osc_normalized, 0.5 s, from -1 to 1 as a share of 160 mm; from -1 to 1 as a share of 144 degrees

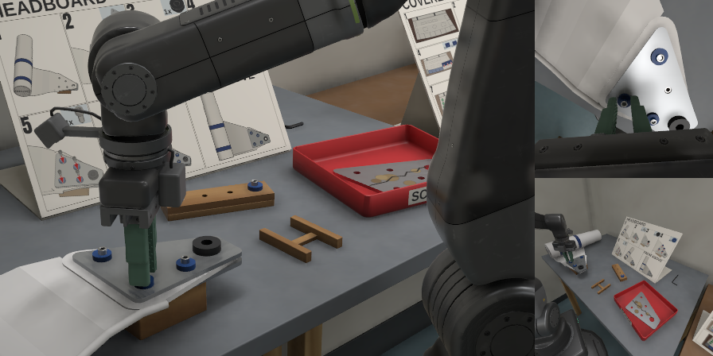R 248 306 76, 0 0 -100, 82 -57 0, 19. Base. Camera -519 575 530, 81 -44 -40, -47 -88 1

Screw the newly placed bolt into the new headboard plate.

[0.002, -0.003, 0.003, -0.001, 0.000, -0.002, 1.00, 0.000, 0.000, 0.000]
